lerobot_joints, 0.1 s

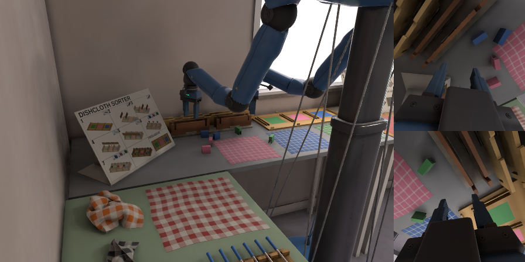R joints -25 24 80 -1 -105 -39, 533 -10 110, 0 -1 -100, 89 -45 0, 50. L joints 15 20 90 0 -110 -73, 534 339 131, 0 0 -100, -85 -53 0, 50. Torso joints 741. Base. Camera -790 868 629, 85 -36 -38, -39 -92 0
{"right_j1.pos": -24.6, "right_j2.pos": 24.2, "right_j3.pos": 80.3, "right_j4.pos": -0.6, "right_j5.pos": -105.0, "right_j6.pos": -38.5, "right_grip.pos": 53, "left_j1.pos": 15.2, "left_j2.pos": 20.2, "left_j3.pos": 90.4, "left_j4.pos": -0.1, "left_j5.pos": -110.3, "left_j6.pos": -73.0, "left_grip.pos": 53, "t1.pos": 741.0, "forward.pos": 0.0, "left.pos": 0.0, "turn_left.pos": 0.0}

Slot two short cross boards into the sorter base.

{"right_j1.pos": -25.8, "right_j2.pos": 26.4, "right_j3.pos": 76.5, "right_j4.pos": -0.6, "right_j5.pos": -103.4, "right_j6.pos": -41.6, "right_grip.pos": 48, "left_j1.pos": 14.6, "left_j2.pos": 21.3, "left_j3.pos": 87.6, "left_j4.pos": 0.1, "left_j5.pos": -108.8, "left_j6.pos": -78.8, "left_grip.pos": 48, "t1.pos": 741.0, "forward.pos": 0.0, "left.pos": 0.0, "turn_left.pos": 0.0}
